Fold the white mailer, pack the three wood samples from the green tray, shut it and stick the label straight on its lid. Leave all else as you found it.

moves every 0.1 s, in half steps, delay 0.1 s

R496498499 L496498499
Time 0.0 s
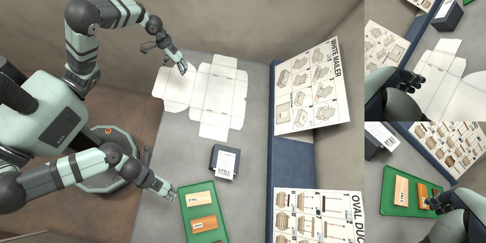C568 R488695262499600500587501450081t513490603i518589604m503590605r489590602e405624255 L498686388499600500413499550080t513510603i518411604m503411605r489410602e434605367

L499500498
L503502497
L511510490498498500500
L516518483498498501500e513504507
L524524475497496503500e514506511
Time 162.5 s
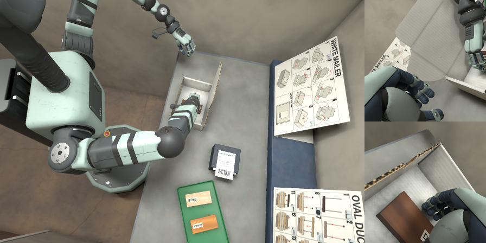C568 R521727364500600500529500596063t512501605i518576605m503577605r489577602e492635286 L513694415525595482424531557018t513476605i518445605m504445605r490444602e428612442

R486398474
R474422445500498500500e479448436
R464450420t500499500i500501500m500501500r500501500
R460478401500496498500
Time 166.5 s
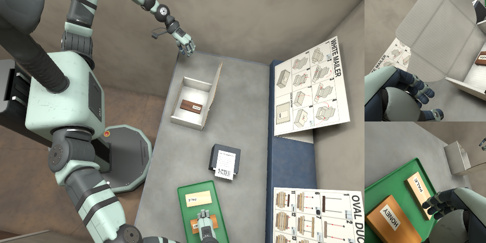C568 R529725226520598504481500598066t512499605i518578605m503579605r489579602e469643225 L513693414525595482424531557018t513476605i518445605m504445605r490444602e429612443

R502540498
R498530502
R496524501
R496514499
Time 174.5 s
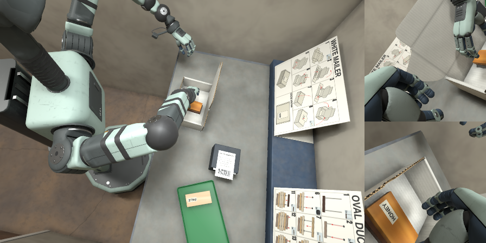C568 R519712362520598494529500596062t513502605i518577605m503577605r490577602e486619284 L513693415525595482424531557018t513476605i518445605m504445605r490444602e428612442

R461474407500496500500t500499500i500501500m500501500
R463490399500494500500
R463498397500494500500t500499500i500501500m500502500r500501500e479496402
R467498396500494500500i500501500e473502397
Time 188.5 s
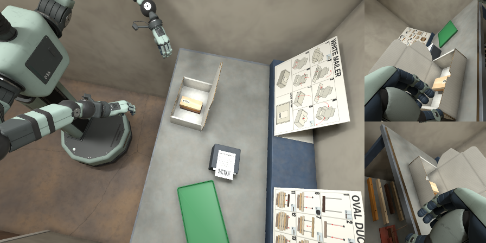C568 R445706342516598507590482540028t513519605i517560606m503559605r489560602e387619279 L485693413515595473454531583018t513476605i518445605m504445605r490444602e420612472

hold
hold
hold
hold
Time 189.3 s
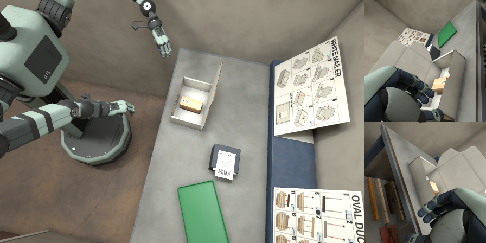C568 R445706342516598507590482540028t513519605i517560606m503559605r489560602e388618279 L485693412515595473454531583018t513476605i518445605m504445605r490444602e420612473

R576504489500484500500 L551446461487486498500t500502500i500498500m500498500
R596506487500480500500 L565436450484482496500r500498500
R596508485500480500500 L567438450484482496500
R596506487502482499500 L565434452482482497500t500502500i500498500m500498500r500498500
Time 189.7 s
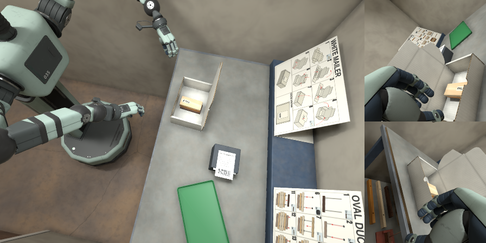C568 R460707340515599509585483549028t513519605i517560606m503559605r489560602e394623281 L496684404519592467447538576022t513478605i518444605m504443605r489443602e423612468

R594504488501482498500 L564434453482482497500m500499500
R592504488499480498500 L562434453482482497500t500502500i500498500m500498500r500498500
R594506486499480498500 L564436453484484496500r500499500
R596506485500482500500 L565436452484484496500t500502500i500498500m500498500r500498500
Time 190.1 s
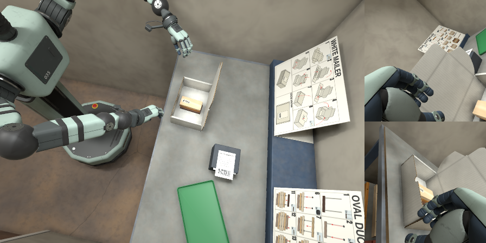C568 R481709337514598511577483561028t513519605i517560606m503559605r489560602e403630288 L510670394526587459439548563026t512480605i518442605m503441605r489440603e428612461

R594506488500482500500 L563438451484484496500r500499500
R582504489499484498500 L554444458485484498500t500502500i500498500m500498500r500498500
R570504489501486498500 L544450465487486498500
R557500490501488498500 L541454468489486497500
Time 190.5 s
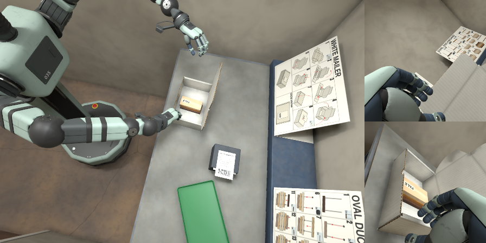C568 R499710335512598513569483570028t513519605i517560606m503559605r489560602e413642299 L524659385531583453433554550029t512482605i518439605m503439605r489439603e433612452

R534500495 L551454459486484496500t500502500i500498500m500499500r500499500
L560460448482480497500m500499500
L556496440478476496500i500499500
L544530442478476496500
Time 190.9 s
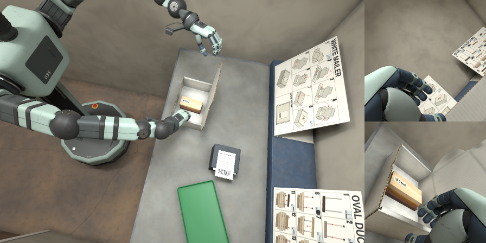C568 R506711334512598514566482573028t513519605i517560606m503559605r489560602e416648304 L536650376539577449429560536033t512483605i518438605m503438605r489437603e439617441

L525534464484484496500
hold
R496496501
hold
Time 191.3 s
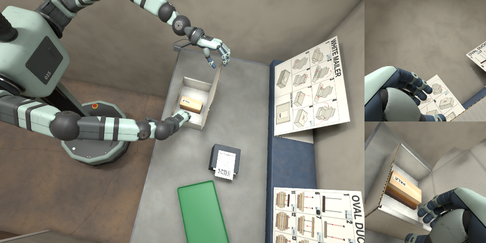C568 R506711334512598514566482573028t513519605i517560606m503559605r489560602e416648304 L541655369545571446427564523033t512484605i518437605m503438605r489437603e441621437

hold
hold
hold
L497498497
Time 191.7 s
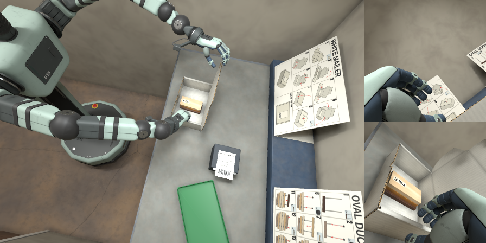C568 R506711334512598514566482573028t513519605i517560606m503559605r489560602e416648304 L541655369546571446427564523033t512484605i518437605m503438605r489437603e442621437

R494498502 L495498497
R494498502
hold
hold
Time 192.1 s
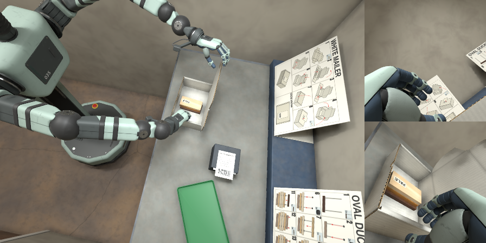C568 R506711334512598514566482573028t513519605i517560606m503559605r489560602e416648304 L540655369545571446427564523033t512484605i518437605m503438605r489437603e442621436

R496506501
R496514501 L498502499t500499500i500501500m500501500
R496520501 L498524499
R496518501 L501548496i500502500r500501500
R496518501 L503562495t501496500
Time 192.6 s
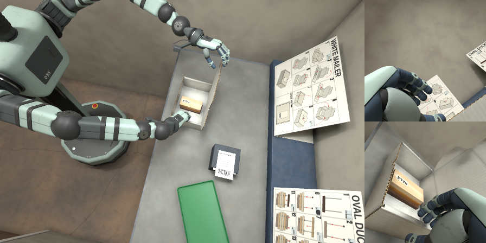C568 R506714334512598514566482573028t513519605i517560606m503559605r489560602e416651305 L541659369545571446427564523032t512483605i518438605m503439605r489437603e443623436

R496518501 L501560496t500499500m500501500
L499536496
L498512499t500501500
R494502500 L496498499
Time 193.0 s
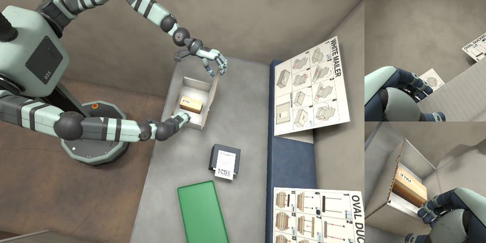C568 R506717335512598514566482573028t513519605i517560606m503558604r489560602e416652305 L542669368545571446427564523029t512481605i518440605m503439605r489438603e445628435

Rm500502501 Lt500498500i500502500m500501500r500503500
Ri500499499 Lt500495500i500505500m500505500r500506500
Lt500495500r500506500
Rm500502502 Lt500495500i500505500m500505500r500506500
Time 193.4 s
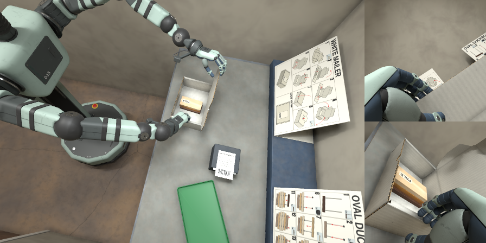C568 R506717334512598514566482573028t513519605i518560605m503559604r489560602e416652305 L541669368546571446427564523023t513479605i518443605m503442605r489442603e445628435

Lt500496500i500505500m500505500r500506500
Rm500503502 Lt500496500i500505500m500505500r500506500
Lt500495500i500506500m500505500r500506499
Lt500495500i500506500m500505500r500506499
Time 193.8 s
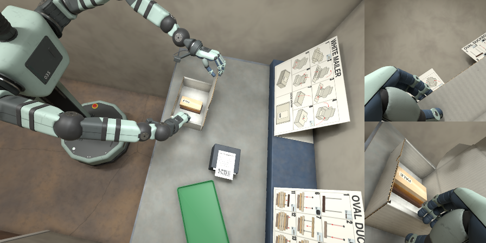C568 R506716334513598514566481573027t513519605i517559605m503559605r489560602e416652305 L541669368546571446427564523012t513474605i518448606m503448605r489450603e445628435

Rm500504501 Lt500495500i500506500m500505500r500506500
Ri500500501 Li500502500m500505500r500505500
Lt500500499i500501499m500505500
Lt500494498i499506498m500501499r500503500
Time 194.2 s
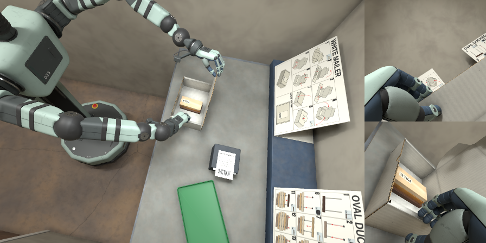C568 R506716334513598514566481573028t513519605i517559605m504559605r489560602e416652305 L541668368545571446427564523005t513471605i518451606m503455605r489457602e445628435

Rm499503501 Lt501483494i499512496m500502498r500503500
Lt503474489i499517494m500505497
L496500501499500498500t503472487i499518493m500506497
Rm500503501 L487502504496500487500i497517492r501505498
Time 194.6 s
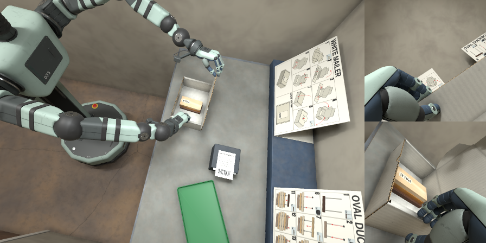C568 R506716334513598514566481573028t513519605i517560606m503560605r489560602e416652305 L541669368545571446427564523000t514468604i521454606m503457604r489459603e445628435

Ri500500499 L475504507492500473500r501506497
L470510511491498469500e507524525
L470514511490498472500r501504498e509530518
L476522509491500476500
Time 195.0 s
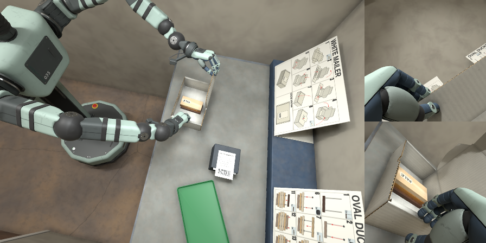C568 R506716334513598514566481573029t513519605i518559605m503561606r489560602e416652305 L537669369556560443439576520000t513467604i516454605m503457604r488459602e445630440

Rm500502501 L481530507493500477500
Ri500500501 L485538506496500485500
Rm501501500 L487546506497500490500t502477488i500519492m501507496r502506497
Rm501500500 L489552505498500494500
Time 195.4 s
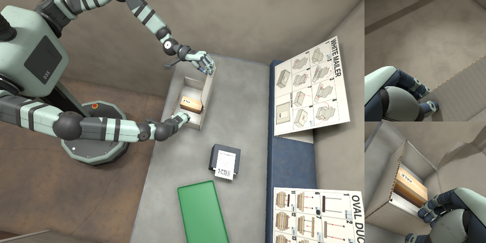C568 R505716334513598514566481573029t513519605i517560605m503561606r489560602e416653305 L533671370564548440451586515000t513464603i516453606m503455605r488458603e447635440

L489556505500498494500t501480490m502509495r503509495
L491558505500498492500
L491554505498500492500t500485493i500513494m501508496r501508496
Rm500499500 L493538506498500494500t500493497i500503499m499503499r500504499
